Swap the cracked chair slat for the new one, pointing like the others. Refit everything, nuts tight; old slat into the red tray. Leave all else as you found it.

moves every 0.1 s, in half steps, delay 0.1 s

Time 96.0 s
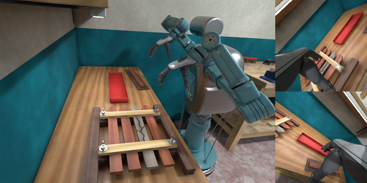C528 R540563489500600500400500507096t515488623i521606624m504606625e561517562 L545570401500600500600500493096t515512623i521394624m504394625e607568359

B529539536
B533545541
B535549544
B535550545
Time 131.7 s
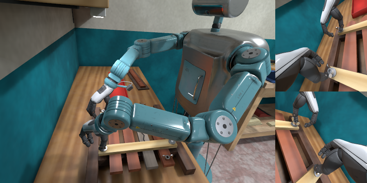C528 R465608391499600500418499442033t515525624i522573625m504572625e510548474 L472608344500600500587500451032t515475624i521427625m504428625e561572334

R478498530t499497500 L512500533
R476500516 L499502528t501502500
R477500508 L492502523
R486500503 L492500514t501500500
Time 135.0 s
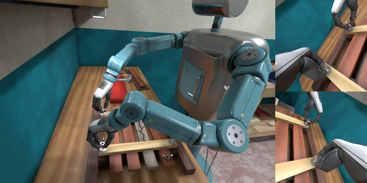C528 R466606398499600500441500419009t515534624i522560626m504556625e507547484 L476606345500600500598500482009t514464623i522439625m504441624e568576331

R515488515 L521488492500508500500
R527496524500504500500t501508498i499491497m500499499 L534496486500518500500
R541504537501508498500e493492551 L552504481500526500500
R552506551499510497500t501509498e495492563 L568506475500538500500
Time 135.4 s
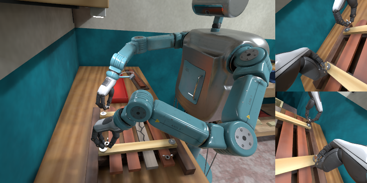C528 R470604402499600500442499418009t515534624i521560626m504555624e506546489 L481605343499600500597501476009t515464624i521439625m504442624e572576328

R559508556499512497500t502510497 L574506471500544500500
R559508556500512500500 L574506471500544500500
R552512546501510498500 L563510475501538498500
R537514535501508498500 L547514481501528498500
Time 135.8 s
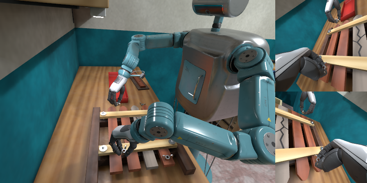C528 R482606414499600499435499424008t515534624i521559626m504555624e505546503 L497606337499600499585501447009t515464624i521439625m504442624e585574321

R525520524501506498500 L530520487501522498500
R514530513501504498500 L516530494501518498500
R507532505502504501500 L508532497501514498500
R502526501 L503528499500510500500
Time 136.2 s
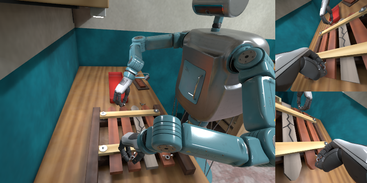C528 R487611418500600500432500427008t515534624i521560626m504555624e507549509 L503611334500600500575500434009t515464624i521439625m504442624e589573319

R502516501 L500518500
R500508500
hold
hold
Rt501507498i500493498 Lt501495499i499506499
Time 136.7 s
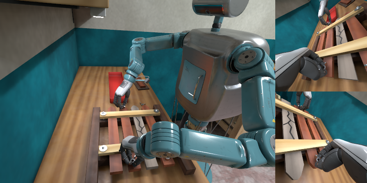C528 R487614418499600500432500427008t515534624i521559626m504555624e507552508 L503614334499600500573500432009t515464624i521439625m504442624e589575320

Rt500502499i500498499 Lt500498500i500502500
Rt500499500i500501500m500501500 Lt500501500i500499500m500499500
Rt500499500i500502500m500502500 Li500498500m500498500
Rt500499500i500503500m500503500 Lt500502500i500497500m500497500
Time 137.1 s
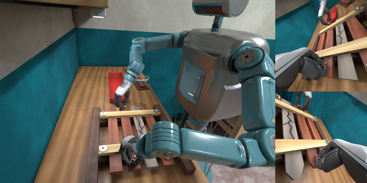C528 R487614418499600500432500427011t514532624i521560626m504556624e507552508 L503614334499600500573500432010t515465624i521438625m504442624e589575320

R500502500t500498500i500503500m500503500 Lt500503500i500497500m500497500
R500498500t501494500i500508500m500507501 L500498500t501507500i500493500m500493500
R500492500t501487500i499514500m500513501 L500494500t501516500i500486500m500488501
R498478499t501483500i499518499m500517501e495480502 L500480500t500520500i500481500m500483501
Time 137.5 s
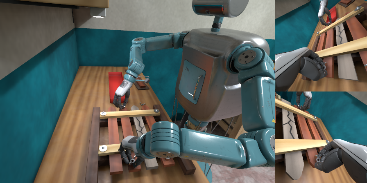C528 R487614418500600500432500427016t514530624i521563626m504559624e507552508 L503614334500600500573500432016t515468624i521435625m504438624e589575320

R501466498500496500500t500482500i500516500m500519501 L500470500500502500500t500519500i500483500m500482501
R505466493500482500500t500488500i500511500m500515500 L500468504500510500500t500512500i500491500
R509470489500468500500t500494500m500509500 L502470510500518500500
R515480480500456500500 L507478518500524500500
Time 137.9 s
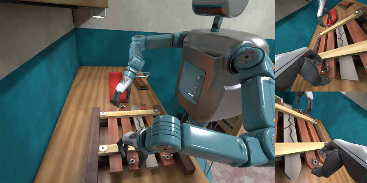C528 R488608417499600500436500423055t515512624i521582625m504580625e506547509 L503609335500600500571500430057t515489624i521416625m504418625e588573319

R520490474501448498500 L510486528500530500500
R525496472501444498500 L512494538500540500500
R523498471498444499500 L514498543501546498500
R523500471498444499500 L515500546501548498500
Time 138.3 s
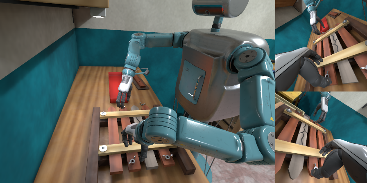C528 R492605412500600501468501405060t515510624i521584625m504584625e505544506 L505605340499600500553500415060t516491624i521416625m504416625e584572319

R526502470500444500500 L515502546500544500500
R525504472500448500500 L514506539500534500500
R523508473500458500500 L510510528500524500500
R516516483500474500500 L506514516
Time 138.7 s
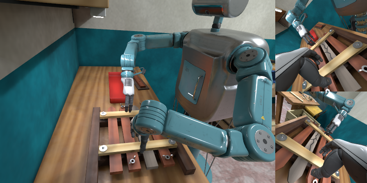C528 R498605405500600500511500401060t515510624i521584625m504584625e505547498 L509606350500600500522500402060t516491624i521416625m504416625e579573323

R508520492e502508486 L501518507
R503514499 L501512503500500500500
L500504500
hold
